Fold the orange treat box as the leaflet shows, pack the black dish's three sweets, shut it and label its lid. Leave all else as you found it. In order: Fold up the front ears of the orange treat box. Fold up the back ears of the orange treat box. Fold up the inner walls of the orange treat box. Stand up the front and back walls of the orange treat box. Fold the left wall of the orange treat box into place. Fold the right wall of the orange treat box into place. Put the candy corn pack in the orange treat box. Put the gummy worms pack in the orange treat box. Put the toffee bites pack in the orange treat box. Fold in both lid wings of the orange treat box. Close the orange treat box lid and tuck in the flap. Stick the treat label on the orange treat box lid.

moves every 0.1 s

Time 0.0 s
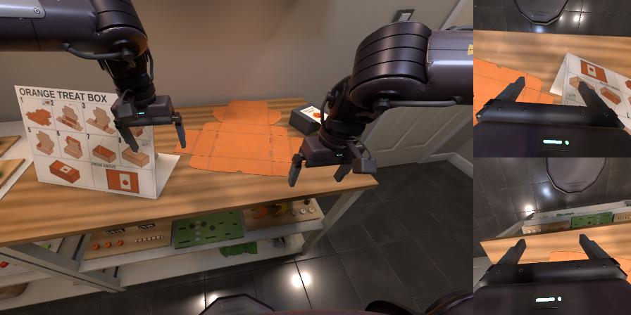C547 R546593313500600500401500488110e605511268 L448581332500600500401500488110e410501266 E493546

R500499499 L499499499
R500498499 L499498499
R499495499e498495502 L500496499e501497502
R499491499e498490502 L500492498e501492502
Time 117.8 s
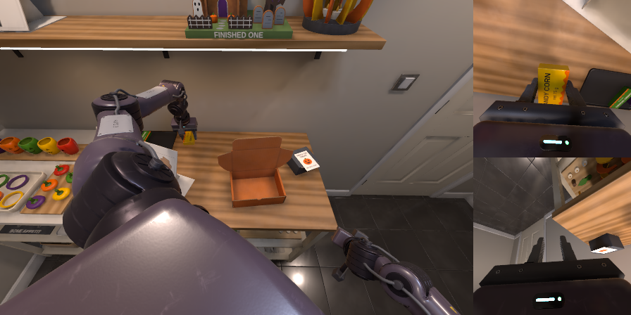C551 R595667293539579547422501562031e601593188 L437664413499599514400500495054e425569334 E548550

B522454500
B519460500
B515468500
B511476500
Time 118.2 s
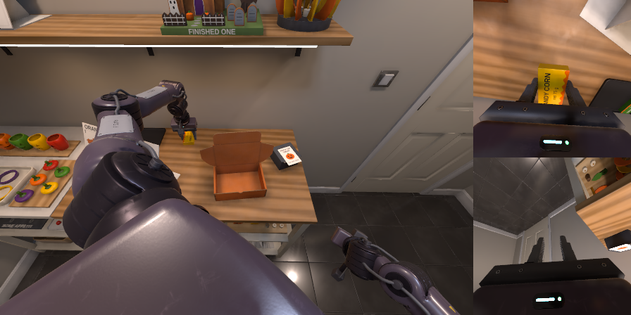C551 R594667293538579547422501562031e600593188 L436664413499599514400500495054e424569335 E548550

B507485499
B503493500
hold
hold
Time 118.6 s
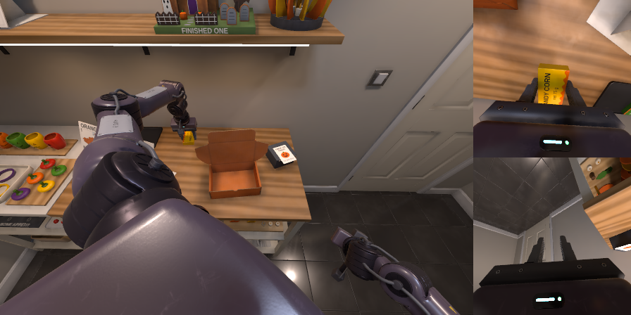C551 R594667293538579547422501562031e600593188 L436664413499599514400500495054e424569335 E548550

hold
hold
hold
hold
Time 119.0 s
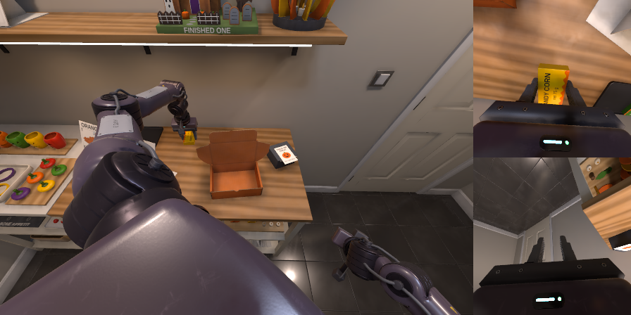C551 R595666293539579547422501562031e602593187 L437664413500599514400500495054e426569334 E548550

hold
hold
hold
L503480489502508500500
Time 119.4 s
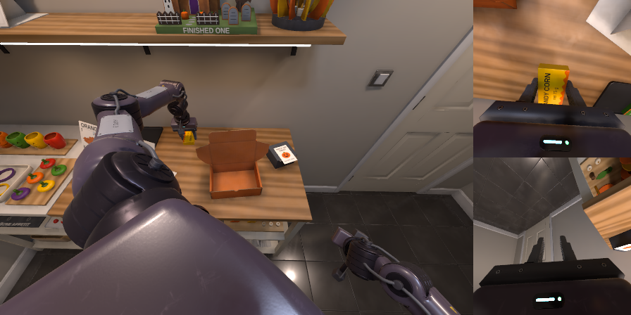C551 R595666293539579547422501562031e602593188 L437664413500599514400500495054e426569334 E548550

L508460480503516500500
L509452474503519499500
L509453473503519499500
L509454474503518499500
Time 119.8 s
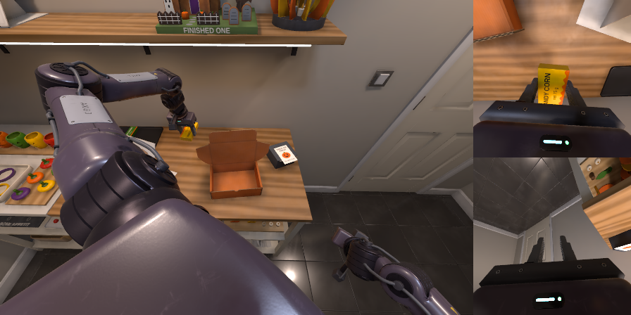C551 R595666293539579547422501562031e602593188 L440646404504598518402500521054e414546327 E548550

L510456476502518499500
L509461474502519499500
L508468469502519499500
R500499498 L508480459502518499500
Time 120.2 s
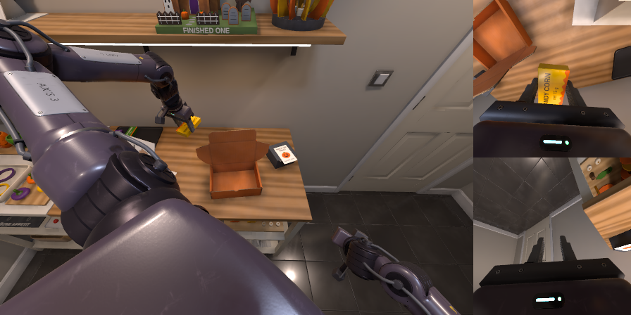C551 R595667293539579547422501562031e601593188 L444630393510598520412500548054e409528316 E548550

L508492450501517500500
L508501446500517500500
L510507447499516500500
L519512454499510500500
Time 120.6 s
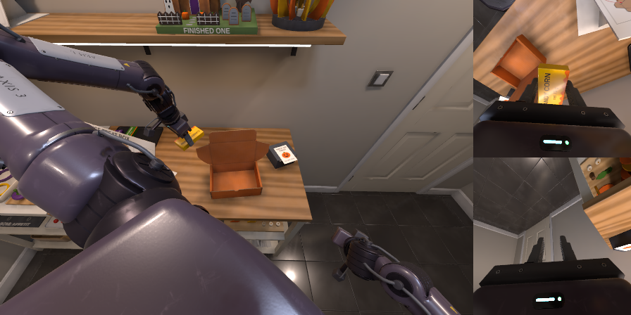C551 R595667293539579547422501562031e602593188 L447629374515597518425499566054e406519305 E548550

L528516463499503500500
L537520476499494500500
L544522487498487500500
L546523492498485500500
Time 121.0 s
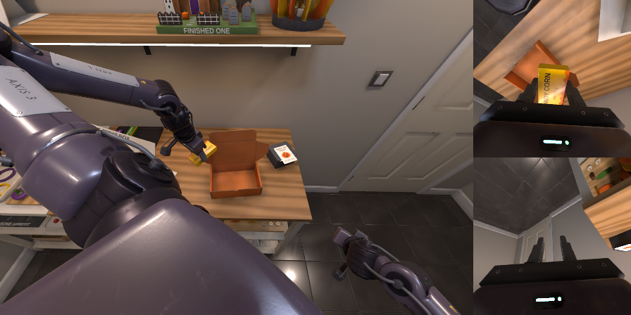C551 R595667294539579547422501562031e602593189 L463638360514598516423501563054e406525312 E548550

L547522494499485500500
L546521494499485500500
L546521493499484501500
L546522493499484501500
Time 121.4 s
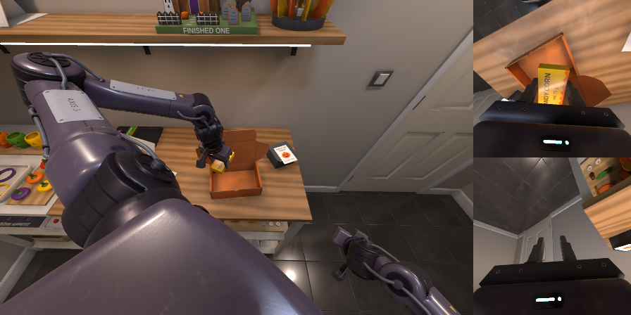C551 R595667293539579547422501562031e601593188 L484648358509598516410501544054e413547327 E548550

L547523493499485500500
L547523494499485500500
L545523495499484501500
L536525501498483501500
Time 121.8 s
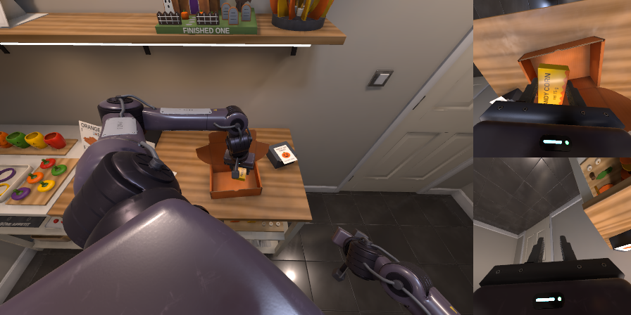C551 R595667293539579547422501562031e601593188 L501658356505599516403501524054e430574335 E548550

L526527508498482500500
L514528516499482500500
L506527519499483500500
L501516512500489500500
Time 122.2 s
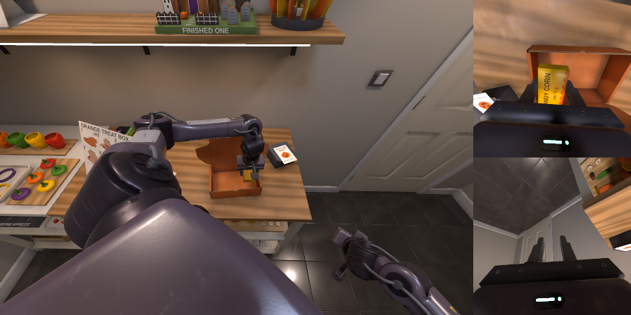C551 R594667293539579547422501562031e601593188 L511670361499599514400500497054e442585336 E548550

L500504503
hold
hold
L500517501
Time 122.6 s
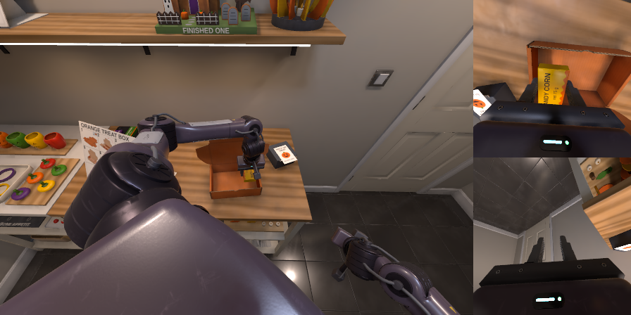C551 R595666293539579547422501562031e601593188 L511673364499599514400500491054e443586336 E548550

L500536504
L499542505
L499538505
L499528502501499500500e511509497
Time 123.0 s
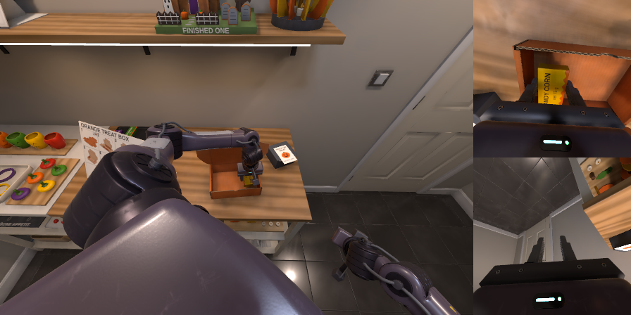C551 R595667293539579547422501562031e601593188 L511688366498599513400500490054e447592333 E548550

L499517499501499500510
L500506498500500499508
hold
hold
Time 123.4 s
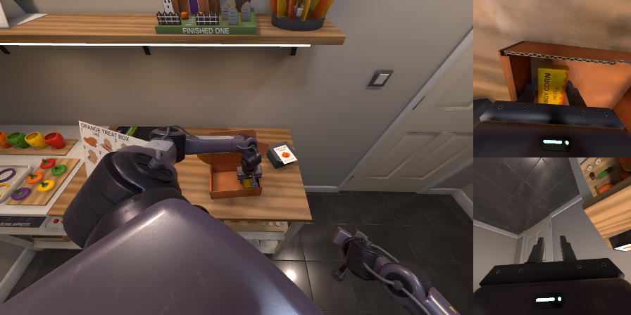C551 R595667293539579547422501562031e601593188 L511695366499599513401500490054e448593333 E548550

L500499499
hold
L500499499
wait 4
L499499499
hold
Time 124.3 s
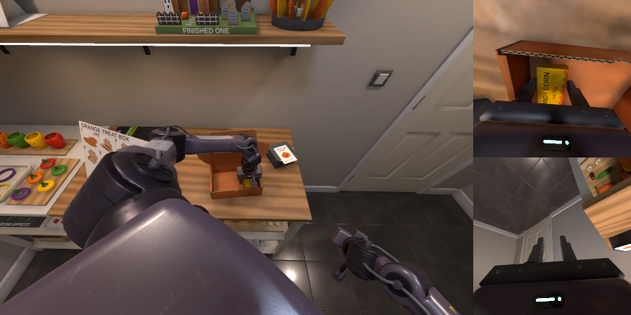C551 R595667293539579547422501562031e601593188 L511695366499599514401500490062e448593333 E548550

hold
hold
Re500506501 L500477498
L500455497
L499446497
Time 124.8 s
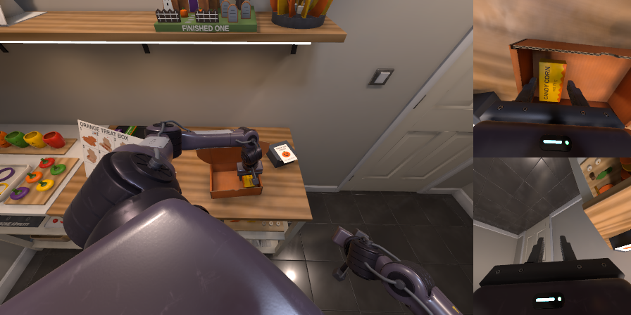C551 R595665293539579547422501562031e601593188 L511684366499599514401500490062e445589334 E548550

L497447496
L489452496500504500500
L478459496501510500500
L468467496501514500500
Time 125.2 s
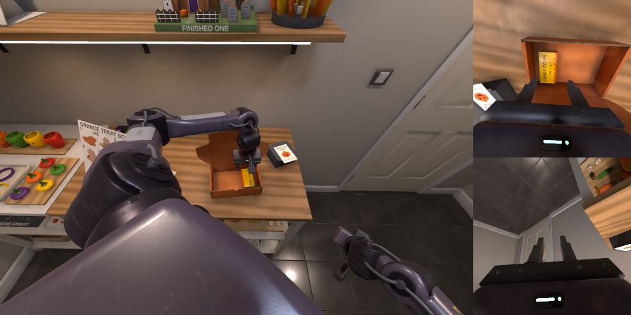C551 R595665293539579547422501562031e601593188 L508666365500599514400501495062e436580336 E548550

L461473496501517500500
L459475496502518499500
L459475496502518499500
L459475495501518500500
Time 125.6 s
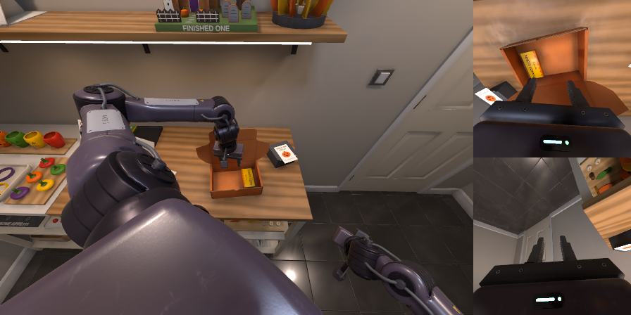C551 R595665293539579547422501562031e602593188 L489653364505598517403501523062e419559331 E548550

L459475495501518500500
L459475496502518499500e480441473
L458475496502518499500e485445469
L458475496502518499500e488452466
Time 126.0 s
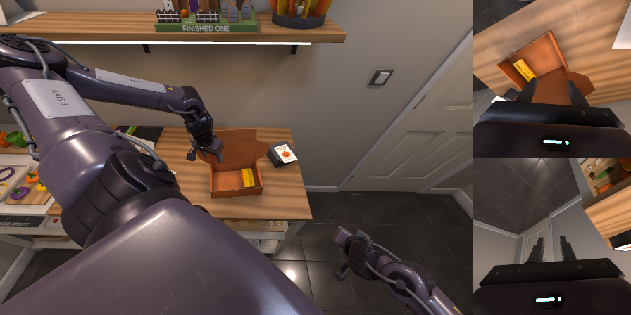C551 R595665293539579547422501562031e601593188 L473644363510598517411501546062e409533320 E548550

L458476496502518500500
L461476499502518500500
L464478505501517499500
L469480517501507499500
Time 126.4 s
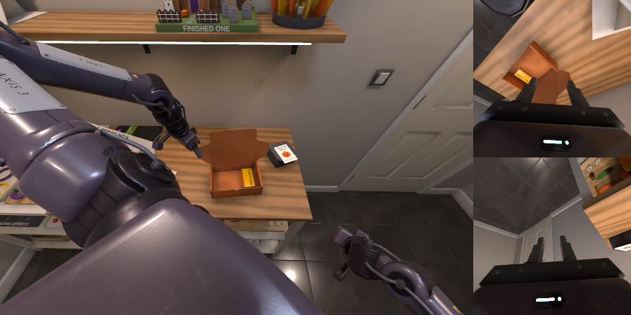C551 R595665293539579547422501562031e602593188 L454632364516597516429501571062e407517306 E548550

L476483530501496500500
L483487541500489501500
L490491547500486500500
L495497548500484500500
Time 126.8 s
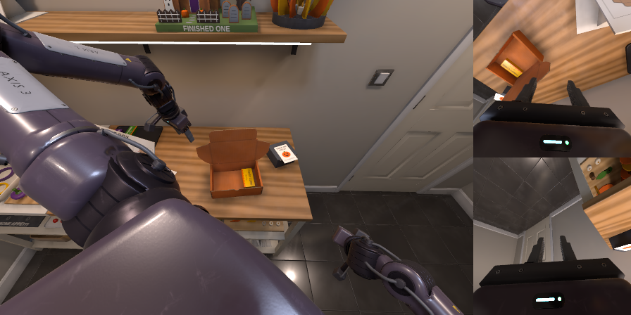C551 R595665294539579547422501562031e602593189 L447627378515597517423500564062e408520309 E548550

L498503546500483501500
L503515537499482501500
L508527527498482501500
L512535521498482501500
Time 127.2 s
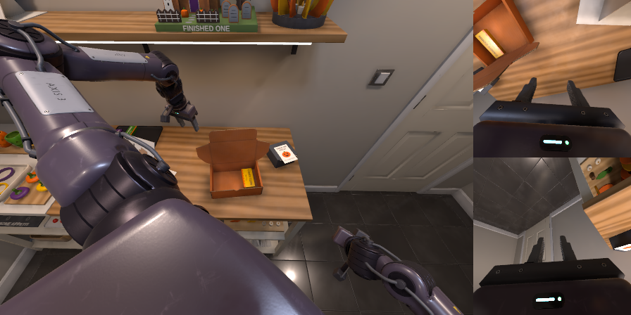C551 R595665293539579547422501562031e602593188 L448633398509598518408501538062e412534323 E548550

L513539518498482501500
L513541517498482501500
L513542517498482501500
L513542516498482501500
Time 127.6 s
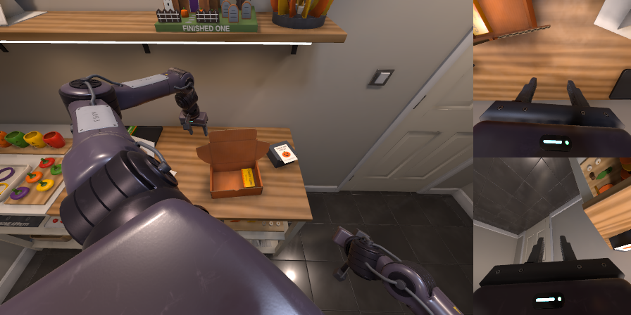C551 R595665293539579547422501562031e602593188 L452649406503599516401501515062e419562332 E548550

L514539514498483501500
L510522508499490501500
L505505502
L500497499501500500500
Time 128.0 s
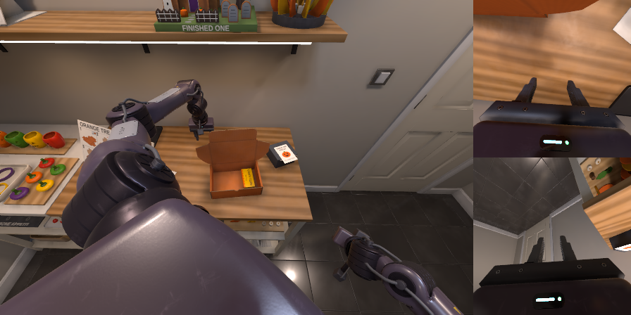C551 R595665293539579547422501562031e601593187 L457663411499599513400500495062e430575334 E548550

hold
hold
B498503500
B495508500
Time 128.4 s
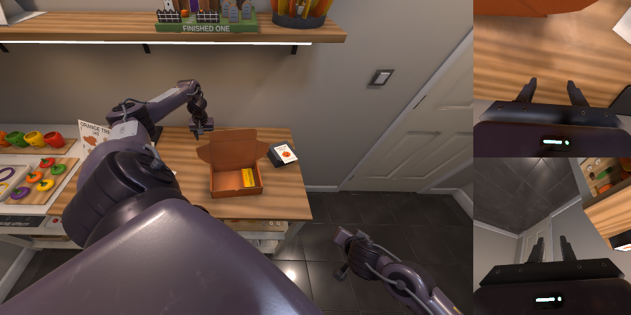C551 R595665293539579547422501562031e601593188 L457662411499599514400500496062e430575335 E548550

L499499499 B491515500
B487521500
B483526500
B480531500
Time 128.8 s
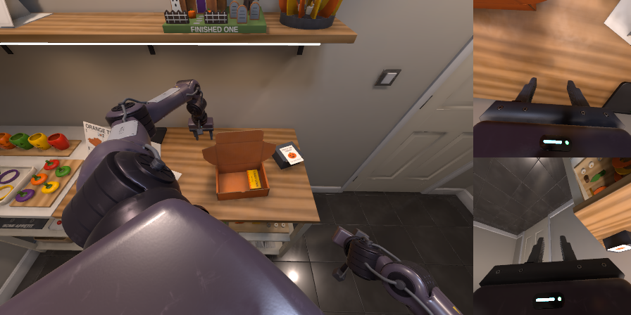C551 R594665293538579547422501562031e600593188 L456662411499599514400500496062e429575335 E548550

B477536500
B474540500
B471544500
B469548500
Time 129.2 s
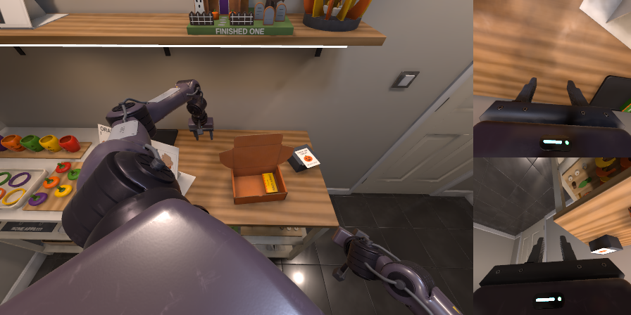C551 R594665293538579547422501562031e601593188 L456662411499599514400500496062e430575335 E548550

B468551500
B466553500
B465555500
B464557500
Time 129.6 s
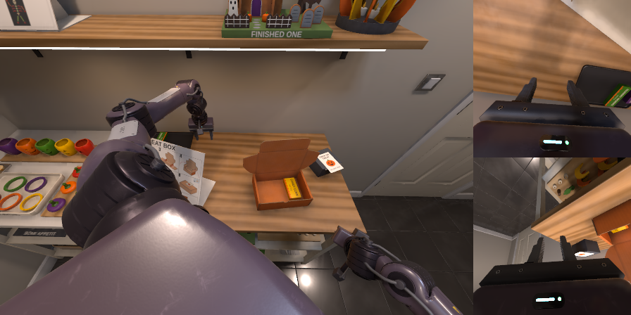C551 R595665293539579547422501562031e598593189 L457663411499599514400500496062e427575336 E548550

B464557499
B463557499
B463557500
B464556500
